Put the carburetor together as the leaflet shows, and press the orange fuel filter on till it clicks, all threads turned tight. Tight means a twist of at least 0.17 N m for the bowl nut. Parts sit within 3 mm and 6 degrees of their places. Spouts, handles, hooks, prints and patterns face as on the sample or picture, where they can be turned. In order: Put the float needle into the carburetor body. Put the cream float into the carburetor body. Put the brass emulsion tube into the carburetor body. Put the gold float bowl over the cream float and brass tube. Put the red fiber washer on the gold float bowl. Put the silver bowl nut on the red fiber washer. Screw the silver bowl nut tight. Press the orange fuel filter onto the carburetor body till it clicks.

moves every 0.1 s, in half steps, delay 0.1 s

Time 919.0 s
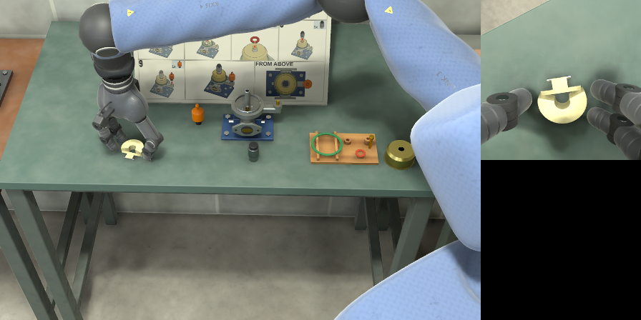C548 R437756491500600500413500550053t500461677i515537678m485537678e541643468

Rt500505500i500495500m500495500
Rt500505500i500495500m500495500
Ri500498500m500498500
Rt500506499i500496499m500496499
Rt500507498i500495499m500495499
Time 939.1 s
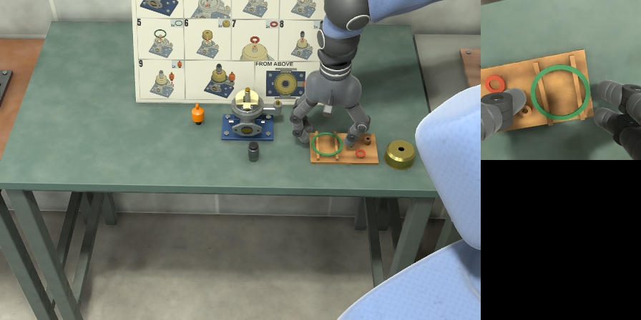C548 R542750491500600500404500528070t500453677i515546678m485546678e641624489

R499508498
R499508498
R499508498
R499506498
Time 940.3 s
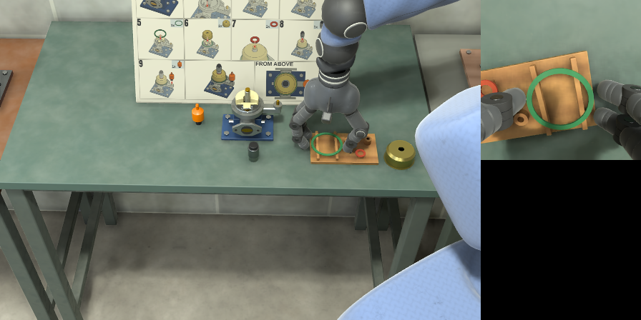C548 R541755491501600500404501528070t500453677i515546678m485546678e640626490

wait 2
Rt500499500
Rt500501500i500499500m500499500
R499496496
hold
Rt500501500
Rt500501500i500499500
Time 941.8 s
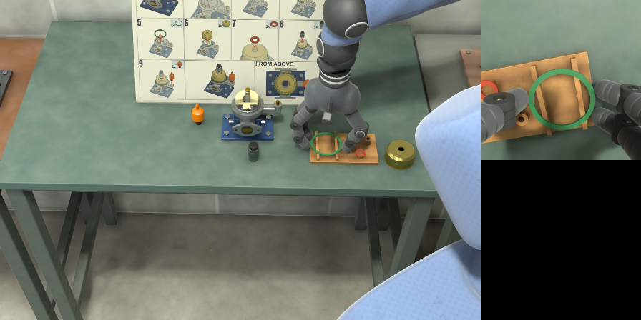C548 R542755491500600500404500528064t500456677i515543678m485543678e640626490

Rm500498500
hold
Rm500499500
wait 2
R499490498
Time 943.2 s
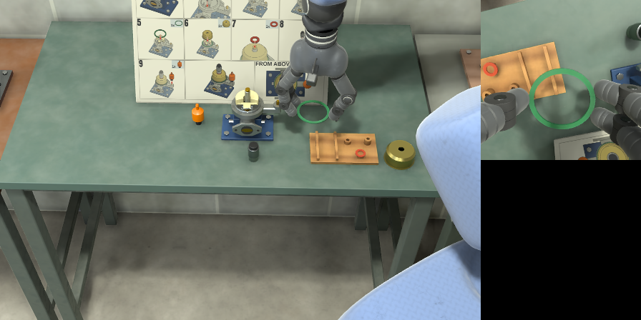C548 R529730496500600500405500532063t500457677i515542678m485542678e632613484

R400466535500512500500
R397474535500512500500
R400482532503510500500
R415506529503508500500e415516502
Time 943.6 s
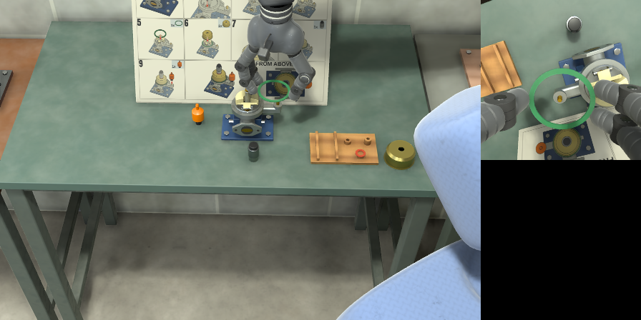C548 R508724504500600499408501540063t500457677i515542678m485542678e611613483

R436532521501506502500e434528508
R464544511501504502500
R488538504
R500520497
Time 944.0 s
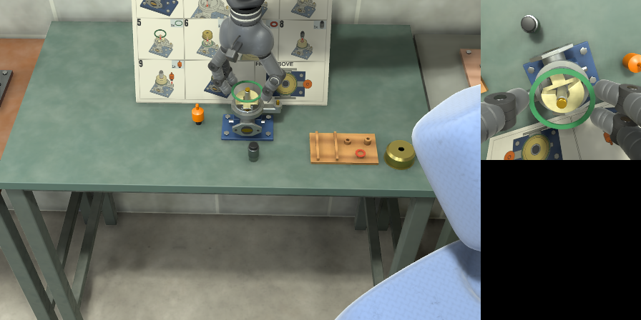C548 R499732508500600499410500543063t500457677i515542678m485542678e602618485

hold
hold
hold
hold
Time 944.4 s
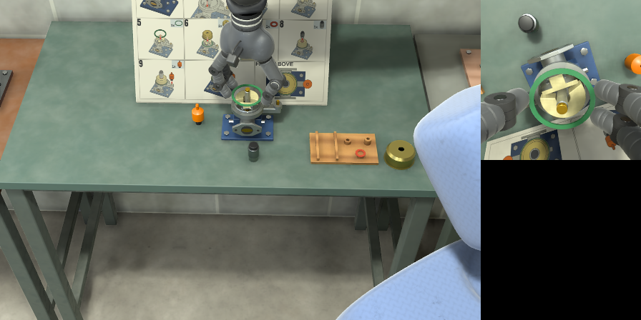C548 R499733508500600500410500543063t500457677i515542678m485542678e602619485

R499498498
R499500498
R499508498502500499500
R499518496503500498500
R499520496503500498500
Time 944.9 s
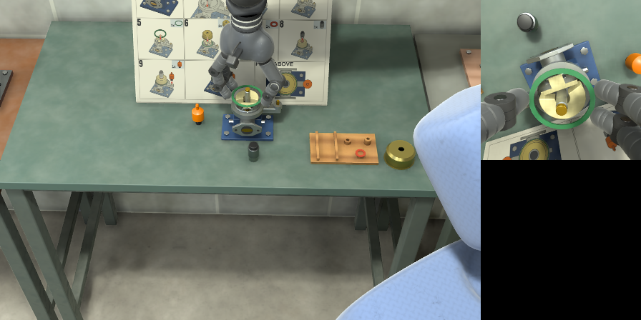C548 R499735508500600501410500543063t500457677i515542678m485542678e602620486

R498514497
R499508498
R499506498
R499508498
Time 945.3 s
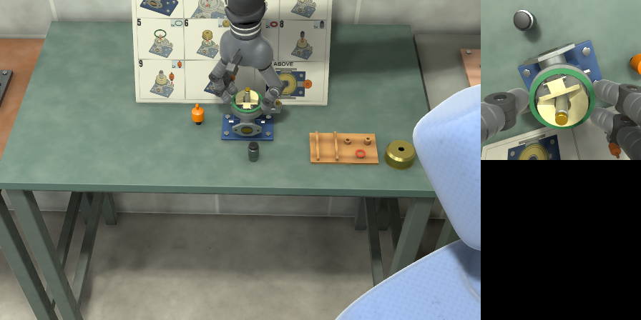C548 R499738508501600502410500543063t500457677i515542678m485542678e601621486

R499508498
hold
hold
hold
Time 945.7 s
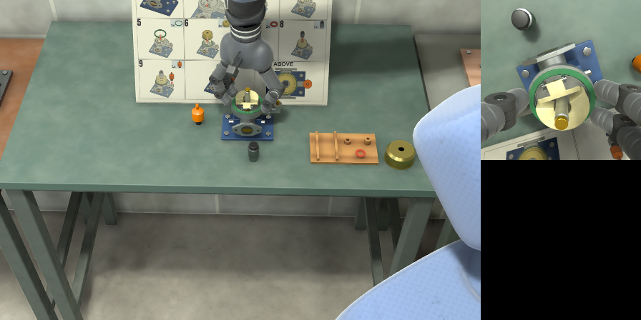C548 R499739508501600501410500543063t500457677i515542678m485542678e601622487

hold
R498496497
hold
hold
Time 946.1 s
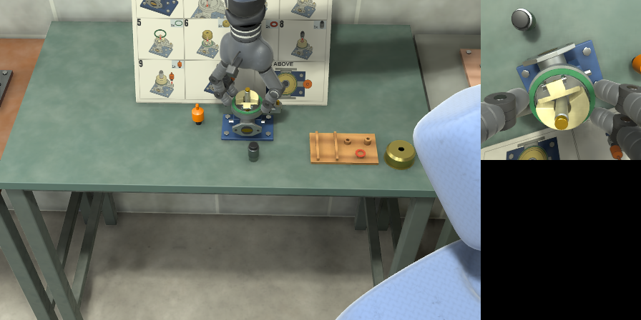C548 R499739508501600501410500543063t500457677i515542678m485542678e601622487

R499498496
hold
hold
hold
Rt500495500i500505500m500505500
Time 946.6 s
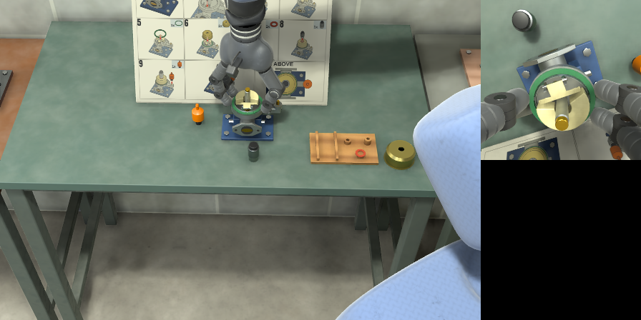C548 R499739508501600502410500543063t500457677i515542678m485542678e601622487

hold
hold
hold
R499490498
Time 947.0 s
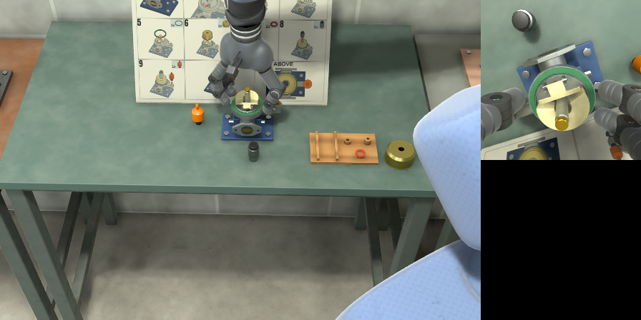C548 R499739508501600501410500543072t500452677i515547678m485547678e601622487

R499478498
R498472497e499484491
R499472496
R498480497
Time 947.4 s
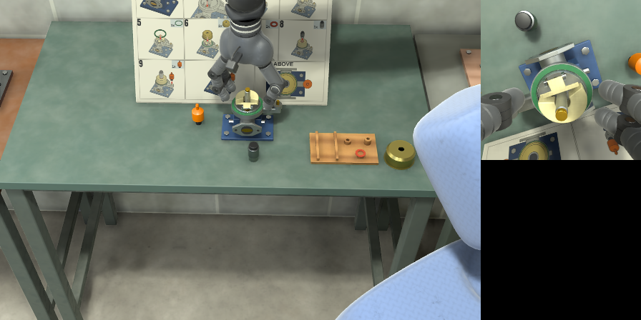C548 R499735508501600501410500543072t500452677i515547678m485547678e601620486

R499490498
hold
R499498498
hold
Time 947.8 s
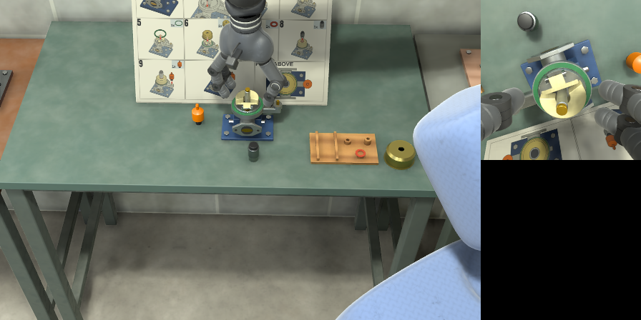C548 R499734508501600501410500543072t500452677i515547678m485547678e601618485

R499484496t500501500i500499500m500499500
R503464493502502499500
R520448483502506499500e521456478
R545444467500512500500t500501500e545440470
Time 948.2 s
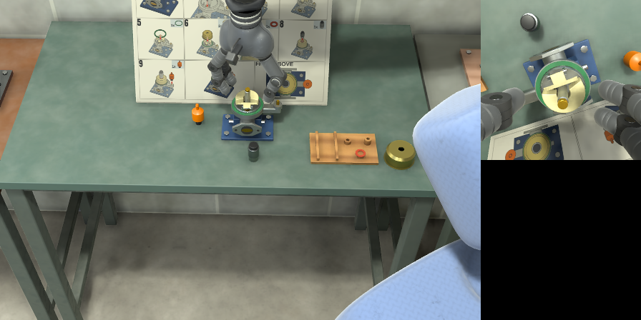C548 R500729507501600502410500544071t500452677i515546678m485546678e602617484

R568458454501518502500e572456483
R583486448501522502500t500501500i500499500e587488501
R591512452498524501500m500499500e593510512
R595524457498526501500e594518514
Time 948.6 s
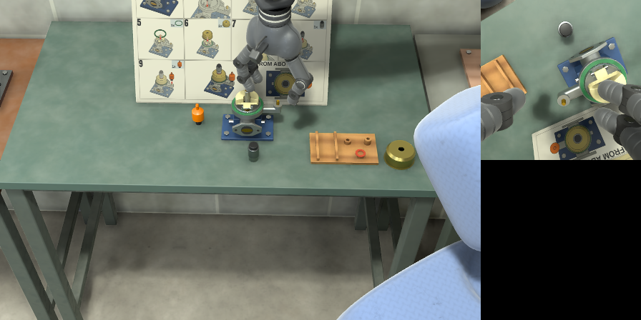C548 R517724497500600503418498557070t500453677i515546678m485546678e621608481

R596524463498528501500e596520510
R600522468500528500500e596522507
R602522474499526498500e598524503
R601524477497526500500e599526500
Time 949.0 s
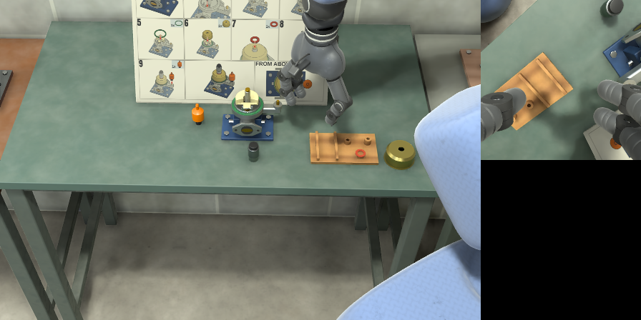C548 R538729490499600503431497572070t500453677i515546678m485546678e642611482

R602524481498528501500e601528497
R603524483500528500500e600528492
R604524484500528500500e598528486
R602524484500528500500
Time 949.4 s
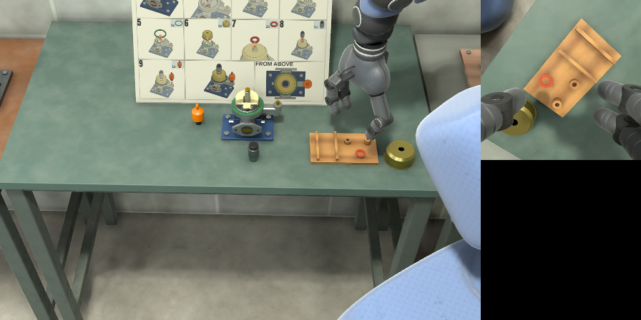C548 R557735487499600503445497583070t500453677i515546678m485546678e658615480

R596522486500526500500
R586524485500522500500
R563524489502516499500e561526486
R536526492500510497500e532520497
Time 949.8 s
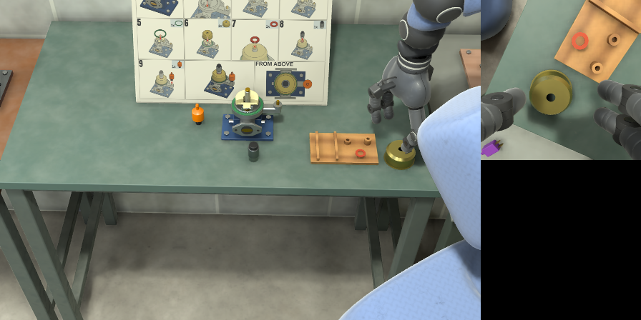C548 R576740484498600503460496592070t500453677i515546678m485546678e678622477

R512520496e510514503
R502510499
hold
R500496497500500500500
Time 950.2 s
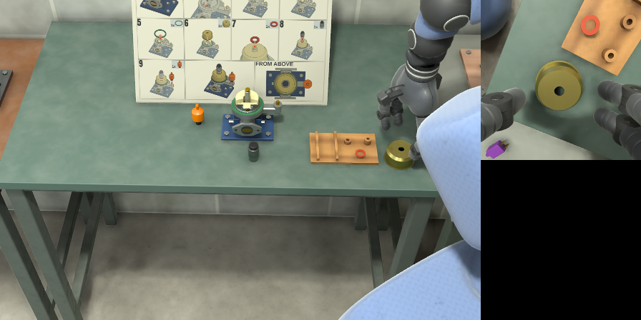C548 R579744484499600503463497593070t500453677i515546678m485546678e682624476

hold
R499508496
R500524497
R500538497
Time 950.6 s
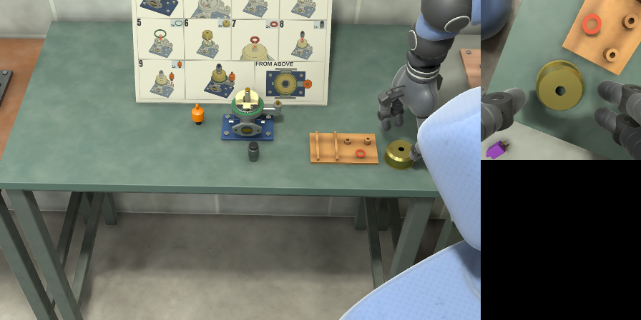C548 R580745484499600503463497593070t500453677i515546678m485546678e682625476

R502544499498500501500
R500538497e501524512
R500528497
R498514497
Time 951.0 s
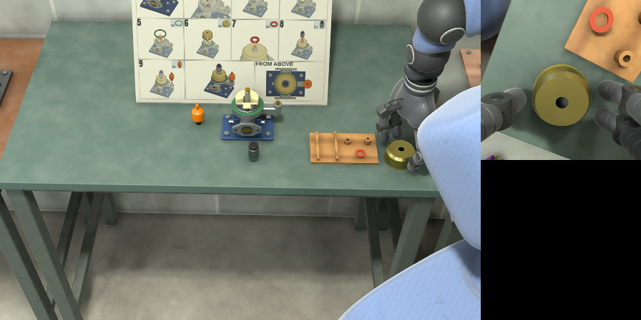C548 R580754484499600502463498593070t500453677i515546678m485546678e681630479

hold
hold
hold
Rt500505500i500495500m500495500
hold
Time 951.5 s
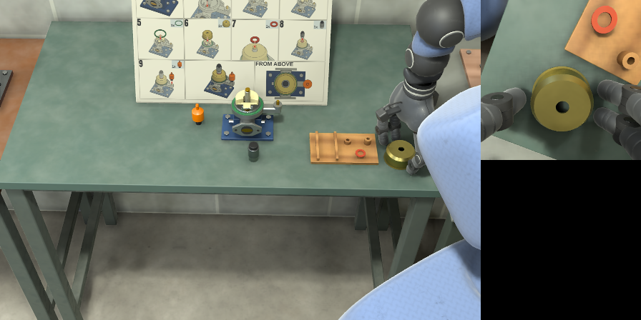C548 R580755484499600502463498593070t500453677i515546678m485545678e681631480

Rt500505500i500495500m500495500
Rt500505500i500495500m500495500
Rt500505500i500495500m500495500
Rt500503499i500498499m500498499
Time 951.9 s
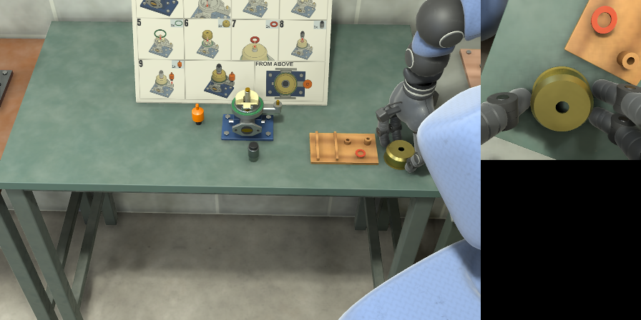C548 R580755484499600502463498593055t500461677i515538678m485538678e681631480

Rt500507498i500495499m500495499
Rt500511497i500492498m500492498
R496484498t500512498i500491499m500491499
R494460499t500512498i500490499m500490499
R475442503502498499500
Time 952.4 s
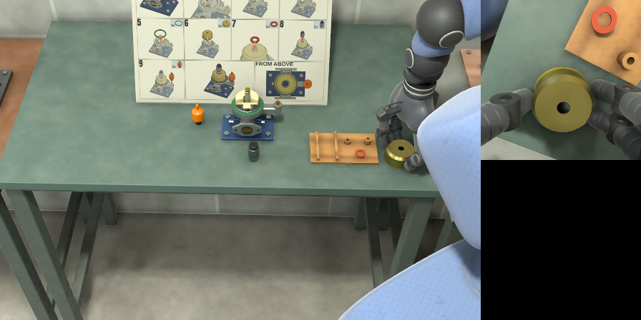C548 R580755484499600502463498593052t500463676i515537678m485538678e681631480

R442438512502494499500t500510498i500491499m500491499e452462502
R412444521500490500500t500508498i500493498m500493498e422460512
R397452527500490500500t500507499i500495499m500495499e411466517
R395458529500490500500t500506499m500496499e410474518
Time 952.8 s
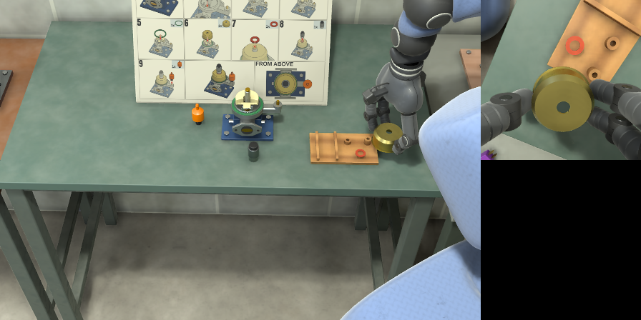C548 R570743487499600502459497591052t500462676i515537678m485537678e672623480

R397460527500490500500t500506499i500496499e408478516
R397460527501488502500e409480514
R395460526501488502500e409482511
R395460526501490502500i500495499m500495499e409484506
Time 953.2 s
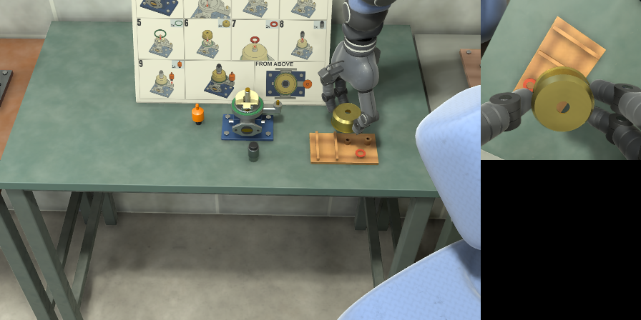C548 R548735493499600502453498588053t500462677i515537678m485538678e652617483

R394460527501490502500t500507498i500494499e406484503
R395460529501490502500m500494499e407486500
R397460527501488502500e404488497
R397464527501488502500t500508499e402490494
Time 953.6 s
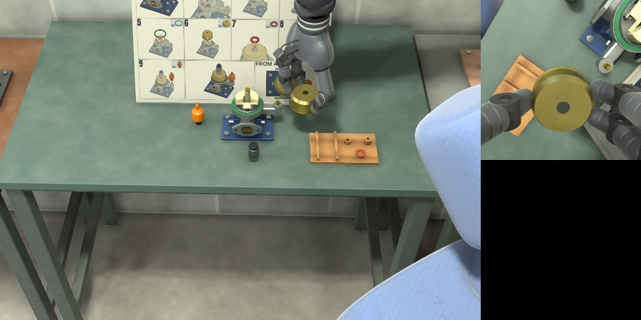C548 R524726501499600502445498584053t500462676i515537678m485538678e626612483

R394466527501490502500i500493499m500493499e398492492
R403486523501492502500t500509499
R424520518503492500500
R454544511t500508498i500494499m500494499
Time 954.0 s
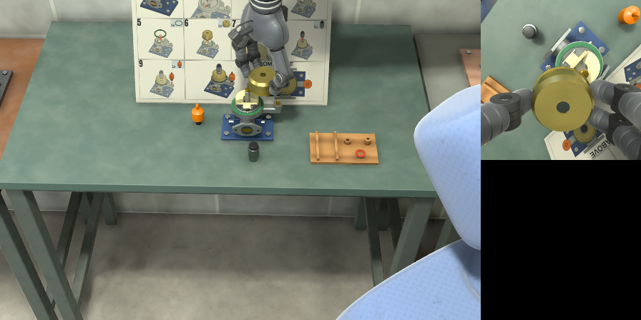C548 R505721506498600501440498580053t500462677i515537678m485537678e610610482

R481546504501498502500t500507498i500495499m500495499
R497530500t500506498
R502512496t500506499i500496499m500496499
Ri500495499m500495499
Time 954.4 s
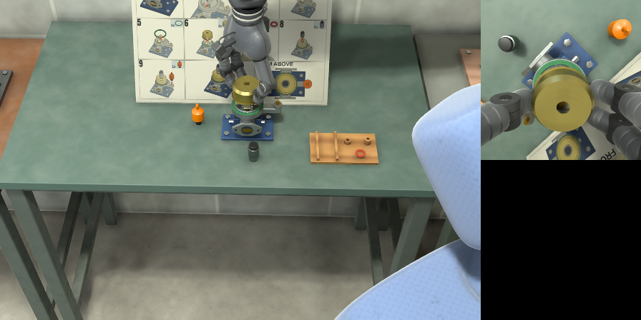C548 R499730508498600502438498578053t500462676i515537678m485537678e604616484

Rt500508499i500494499m500494499
R499498498t500509498
hold
Rt500508498
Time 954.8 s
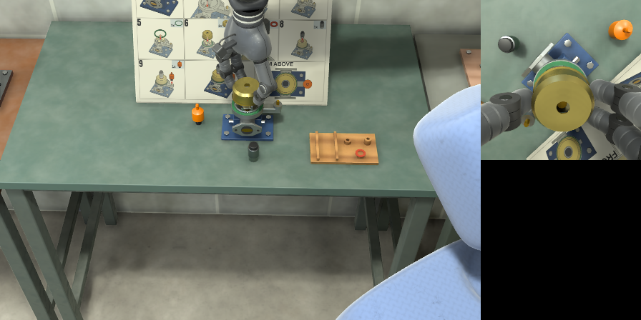C548 R499730508498600502438497578053t500462677i515537678m485537678e604616484

R500498500
hold
hold
hold
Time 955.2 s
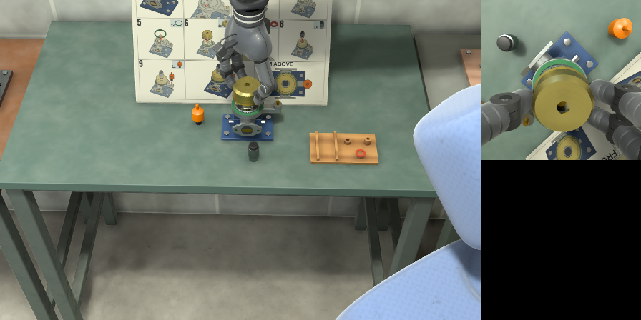C548 R499730508498600502438497578053t500462676i515537678m485538678e604616484

R501498494
R500498493
R498498494502498499500e492496496
hold
hold
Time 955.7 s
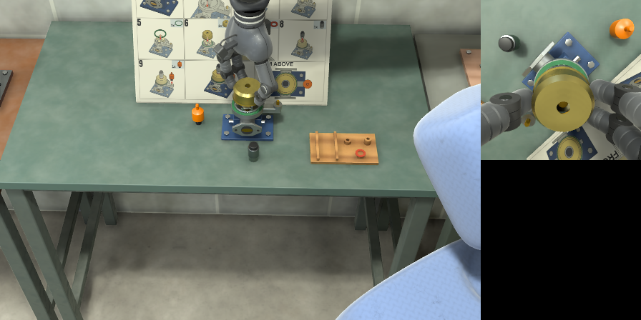C548 R499730508498600502438497578053t500462676i515537678m485538678e604616484

hold
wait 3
R497496495
hold
hold
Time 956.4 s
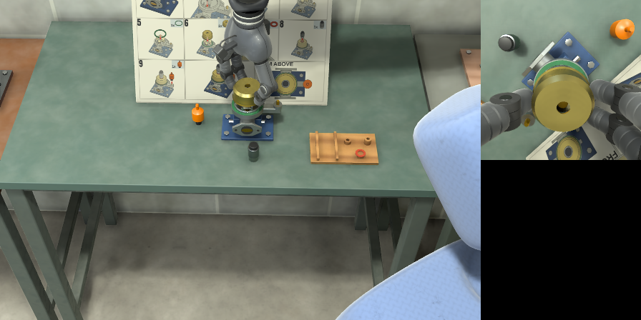C548 R499730507498600502437497578053t500462676i515537678m485538678e604615484

hold
R500506497500502500500
R500514497
R500520497
R499518498
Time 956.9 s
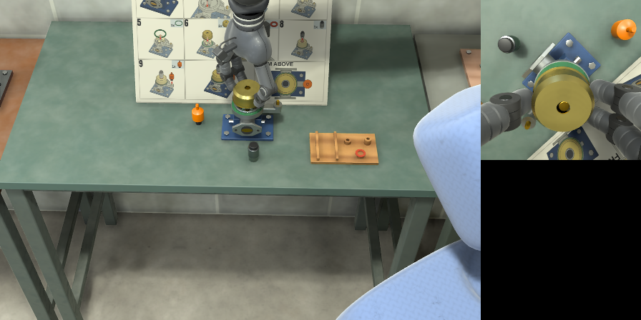C548 R499732507498600502438497578053t500462676i515537678m485538678e604617485

R499516498
R498512497
hold
hold
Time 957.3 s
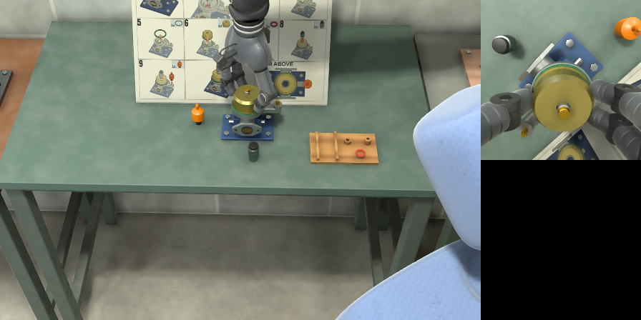C548 R499736507498600502438497578052t500462676i515537678m485538678e603619486

R500498497
hold
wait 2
R499498498499500498500t500504500i500497500m500497500
Rt500499500i500499500m500499500
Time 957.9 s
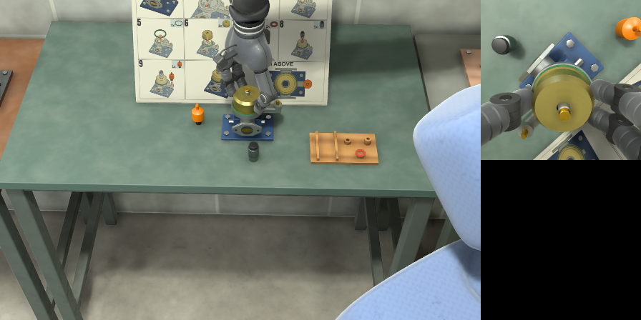C548 R499736507498600502438497578052t500462676i515537678m485538678e604619486

Rt500499500i500501500m500501500
Rt500498500i500503500m500503500
Rt500497500i500504500m500504500
Rt500494500i500505500m500505500
Rt500495500m500503500
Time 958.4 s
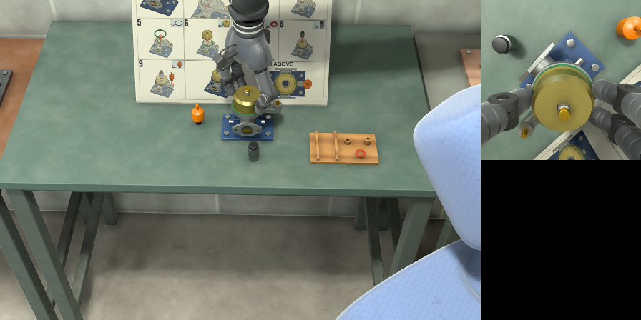C548 R500736508499600502438498578061t500458677i515541678m485542678e603619486

Rt500497500i500502500
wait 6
R498488497
R498474497
R498462497e503482490
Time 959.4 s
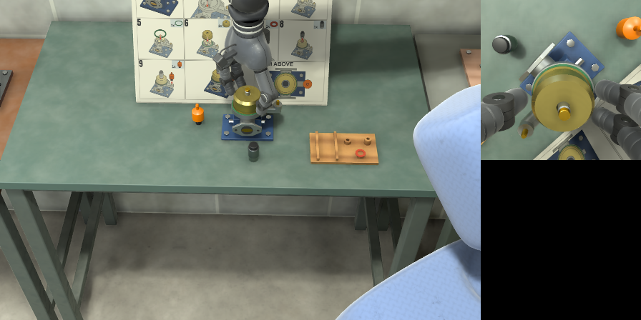C548 R499735507499600502438498578065t500455677i515543678m485543678e603618485

R500456497e503478488
R500458497500500500500e502482489
R499466498e500488493
R499480498
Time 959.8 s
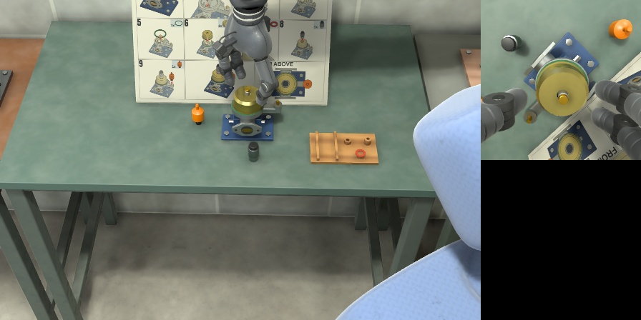C548 R499727507498600502438498578065t500455677i515543678m485543678e604614483

hold
hold
hold
Rt500497501i500503501m500503501
Rt500486504i500514503m500514503
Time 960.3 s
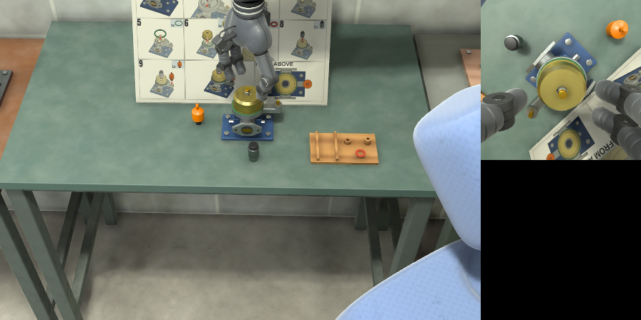C548 R499725507499600502438498578065t500455677i515543678m485543678e604613482

Rt500474504i500528503m500528503
Rt500463501i500539500m500540500
Rt500469497i500529498m500529498
Ri500520496m500520496
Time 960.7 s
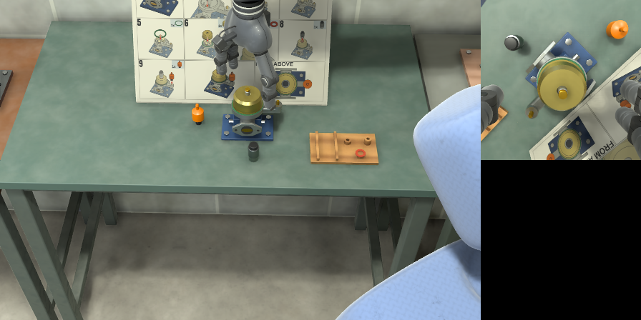C548 R499725507499600502438498578133t500422681i515577681m485577681e604613482

Rt500489496
hold
Rt500497499
R501486494t500509500i500492500m500491500
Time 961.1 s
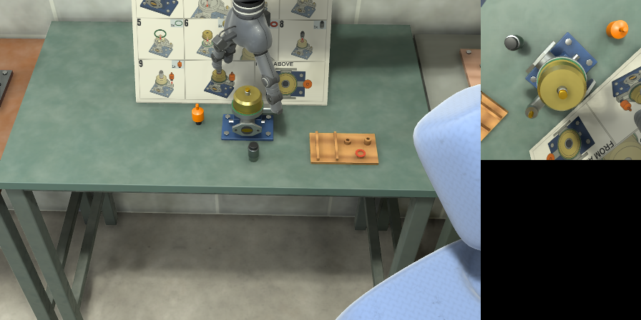C548 R499725507499600502438498578152t500407676i515590678m485590678e604613482

R507468490500496500500t500513500i500488500m500488500
R521462478500490500500t500512500i500489500m500488500
R536476464500484500500t500509500i500489500m500489500
R546496457500480500500t500507500i500489500m500489500e546488496
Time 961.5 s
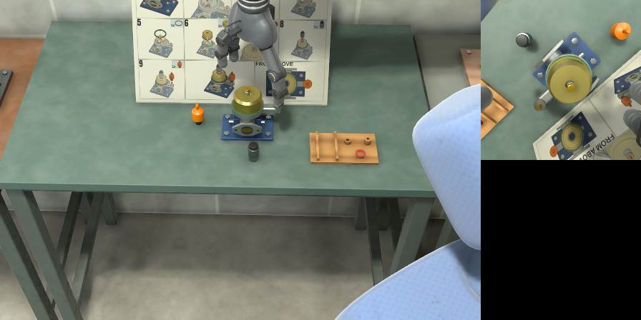C548 R503720505498600502434498575134t500421677i515578678m485577678e607610481

R548510458499480498500t500506500i500489500m500489500e546492499
R550516459499478498500t500506500i500489500m500489500
R553522464499478498500t500507500i500489500m500489500
R555524468499476498500t500508500i500489500m500489500
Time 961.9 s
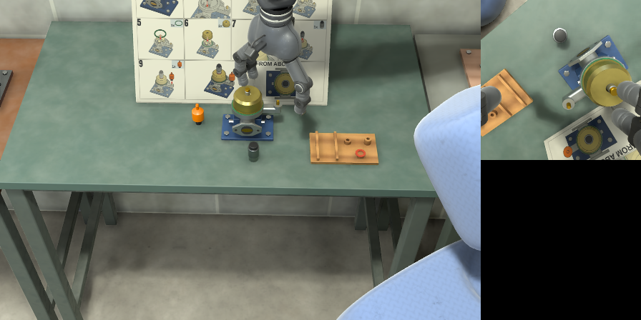C548 R515723495498600502422498563109t500430677i515562678m485561678e620608481

R556524472499476498500t500508500i500489500m500489500
R557524476499476498500t500509500i500489500m500488500e551506503
R559526480499474498500t500509500i500488496m500488495e551506503
R560524481499474498500t500509499i500488490m500488489e553508502
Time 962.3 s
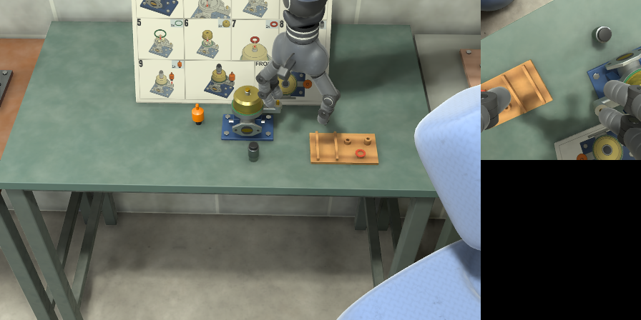C548 R525728491499600501413498550088t500439677i515550678m485549678e628609481

R560524484499474498500t500509500i500488485m500487483e553510502
R561524486499476498500t500509499i500489486m500489487e553512502
R561524486499476498500t500512491i500489491m500490492e553512502
R559524487499474498500t500512487i500490496m500490498e552512500
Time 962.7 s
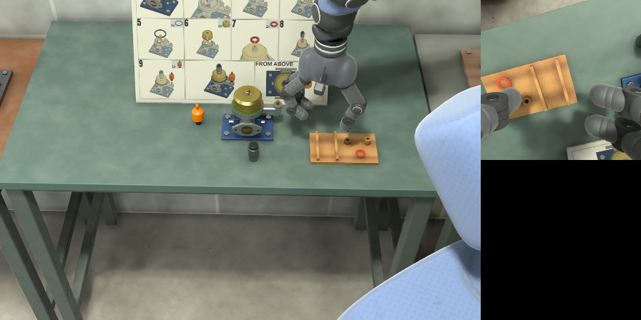C548 R540735488499600500405499531056t500453675i515532661m485531661e642610481

R561526488499474498500t500512484i500494499m500494499e550514498
R559528487500474497500t500511490i500495500m500495500
R559528487502476499500t500509495i500495500m500496500
R553534489500478500500t500507498i500495500m500496500
